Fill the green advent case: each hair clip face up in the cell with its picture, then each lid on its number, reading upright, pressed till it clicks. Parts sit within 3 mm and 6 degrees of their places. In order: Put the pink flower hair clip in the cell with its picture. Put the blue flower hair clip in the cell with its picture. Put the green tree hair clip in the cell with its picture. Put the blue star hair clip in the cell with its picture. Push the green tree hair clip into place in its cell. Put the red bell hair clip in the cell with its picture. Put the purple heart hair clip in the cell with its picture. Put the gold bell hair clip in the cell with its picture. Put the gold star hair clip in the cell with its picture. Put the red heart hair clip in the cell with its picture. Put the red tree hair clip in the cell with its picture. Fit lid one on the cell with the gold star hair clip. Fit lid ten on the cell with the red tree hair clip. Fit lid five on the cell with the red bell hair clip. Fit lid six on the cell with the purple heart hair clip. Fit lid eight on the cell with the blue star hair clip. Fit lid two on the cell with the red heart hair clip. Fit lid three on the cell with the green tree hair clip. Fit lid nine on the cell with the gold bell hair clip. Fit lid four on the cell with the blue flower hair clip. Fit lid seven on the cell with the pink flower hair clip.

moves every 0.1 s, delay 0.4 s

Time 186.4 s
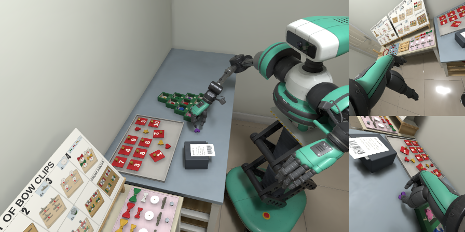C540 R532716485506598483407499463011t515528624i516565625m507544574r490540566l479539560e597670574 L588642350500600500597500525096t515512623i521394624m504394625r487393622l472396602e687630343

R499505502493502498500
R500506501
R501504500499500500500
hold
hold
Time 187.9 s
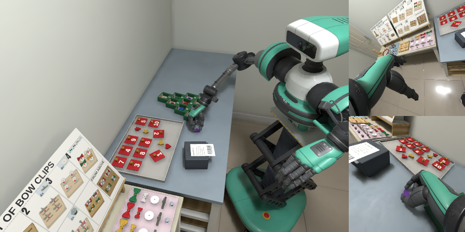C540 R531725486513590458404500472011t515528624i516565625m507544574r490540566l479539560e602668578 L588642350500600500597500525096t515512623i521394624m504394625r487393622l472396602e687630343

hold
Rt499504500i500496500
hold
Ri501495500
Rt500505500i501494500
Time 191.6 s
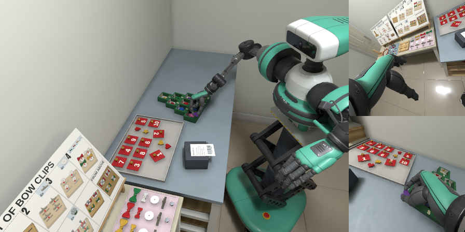C540 R528710505488590458404500528007t515530625i516560626m507544567r490541560l479540554e611654585 L588642350500600500597500525096t515512623i521394624m504394625r487393622l472396602e687630343

R498500525501519500500
R498500525501519499500
R498500525500519500500
R499501524500519500500
R499500524500519500500t500506498i500494498e497505497
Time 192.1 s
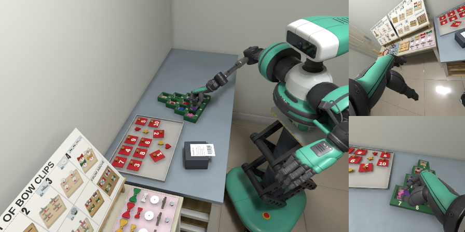C540 R527709519474590464419500558007t515530625i516560626m507544566r490541559l478541553e619662584 L588642350500600500597500525096t515512623i521394624m504394625r487393622l472396602e687630343

R498500524500519500500
R497500525501519500500t500505499i500495499m499500501l500499501
R498500525501519499500i501495499r500500501
R498500524500519499500e493505497
R498501524500519500500e493504497
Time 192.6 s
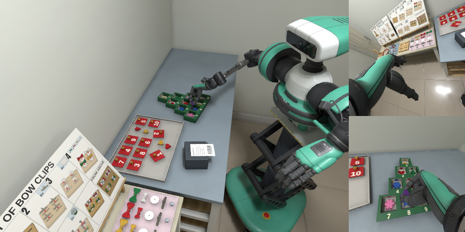C540 R526710533464590475443501582007t515530625i516560626m507544566r490541559l478541553e620666582 L588642350500600500597500525096t515512623i521394624m504394625r487393622l472396602e687630343

R498501524500519500500e492504497
R498501524500519500500
R497502524500519500500
R497502524501518500500
R498503523501518500500
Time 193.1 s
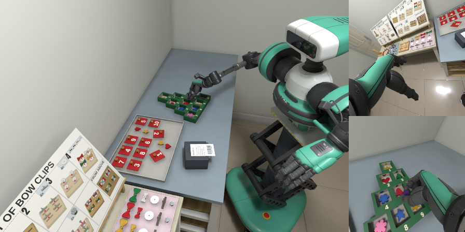C540 R524710546458590488474501597006t515531625i516560626m506544567r490541560l478540554e617669581 L588642350500600500597500525096t515512623i521394624m504394625r487393622l472396602e687630343

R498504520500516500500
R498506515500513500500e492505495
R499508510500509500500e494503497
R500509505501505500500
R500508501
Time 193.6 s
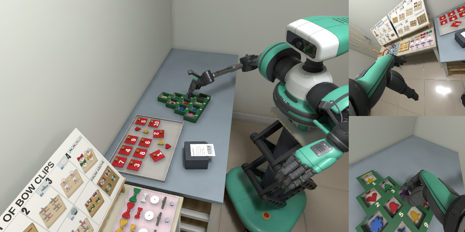C540 R522711559456590503508501600006t515531625i516560626m506544567r490541560l478540554e613672578 L588642350500600500597500525096t515512623i521394624m504394625r487393622l472396602e687630343

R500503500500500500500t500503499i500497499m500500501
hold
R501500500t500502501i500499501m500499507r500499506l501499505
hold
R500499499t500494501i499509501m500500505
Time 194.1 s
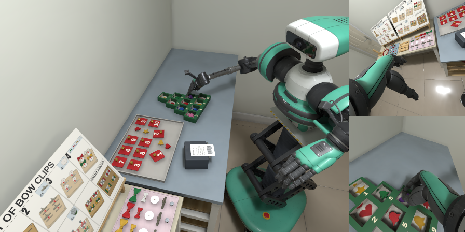C540 R522715564457590510522500598000t515535624i517556625m506544567r490541560l478540554e610675576 L588642350500600500597500525096t515512623i521394624m504394625r487393622l472396602e687630343

R500495499t500492500i499511500
R500489500
R500480501t500496500
R500474500
R499471500
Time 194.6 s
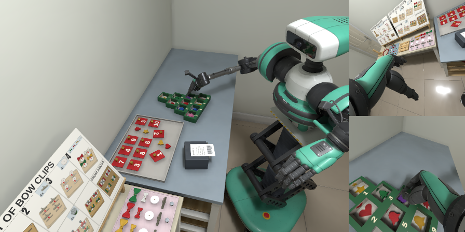C540 R522715564457590509522501598000t515536624i516556625m506543574r490540566l479539559e611675576 L588642350500600500597500525096t515512623i521394624m504394625r487393622l472396602e687630343

R499473499e494491503
R500480500
R500488500
R500495500
hold
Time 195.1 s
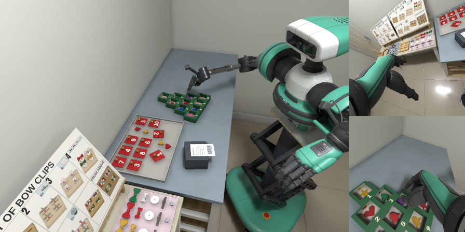C540 R522705564457590509522501598011t515528624i516565625m506544575r490540566l479539559e609673577 L588642350500600500597500525096t515512623i521394624m504394625r487393622l472396602e687630343

hold
hold
B498497505
B491490518
B484480533
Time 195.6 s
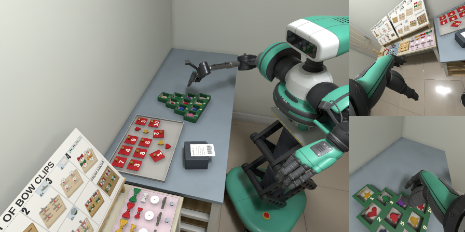C540 R522699564457590509522500598011t515528624i516565625m506544575r490540566l479539559e608671578 L588642350500600500597500525096t515512623i521394624m504394625r487393622l472396602e687630343

B479473544
B477470548
B478473545
B484480534
B492490518
hold
